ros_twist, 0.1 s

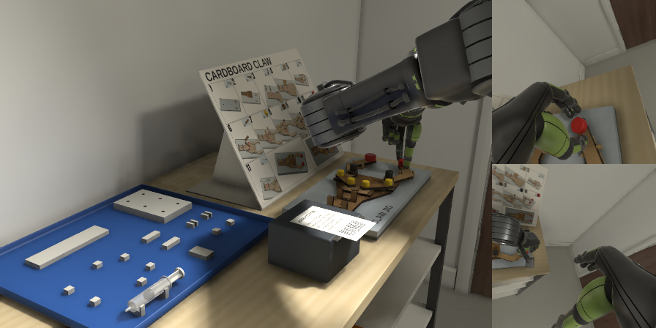R 380 -140 362, 0 0 -100, 100 0 0, 96, tips 15 -12 123, 21 106 124, 4 106 125, -13 107 122, -28 104 102. L 561 -19 49, 1 0 -100, -91 41 -1, 35, tips 15 -21 124, 24 -71 126, 7 -71 125, -10 -40 58, -22 -40 53. Base. Camera -465 675 450, 90 -28 -33, -29 -96 0

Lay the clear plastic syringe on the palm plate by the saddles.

right_twist: {linear: {x: 0.000, y: 0.000, z: 0.000}, angular: {x: 0.00, y: 0.00, z: 0.00}}
right_gripper: {position: 0.096}
right_thumb: {thumb_x: 0.000, thumb_y: 0.000, thumb_z: 0.000}
right_index: {index_x: 0.000, index_y: 0.000, index_z: 0.000}
right_middle: {middle_x: 0.000, middle_y: 0.000, middle_z: 0.000}
right_ring: {ring_x: 0.000, ring_y: 0.000, ring_z: 0.000}
right_little: {little_x: 0.000, little_y: 0.000, little_z: 0.000}
left_twist: {linear: {x: 0.000, y: 0.000, z: 0.000}, angular: {x: 0.00, y: 0.00, z: 0.00}}
left_gripper: {position: 0.036}
left_thumb: {thumb_x: 0.000, thumb_y: 0.000, thumb_z: 0.000}
left_index: {index_x: 0.000, index_y: 0.000, index_z: 0.000}
left_middle: {middle_x: 0.000, middle_y: 0.000, middle_z: 0.000}
left_ring: {ring_x: 0.000, ring_y: 0.000, ring_z: 0.000}
left_little: {little_x: 0.000, little_y: 0.000, little_z: 0.000}
cmd_vel: {linear: {x: 0.000, y: 0.000}, angular: {z: 0.00}}
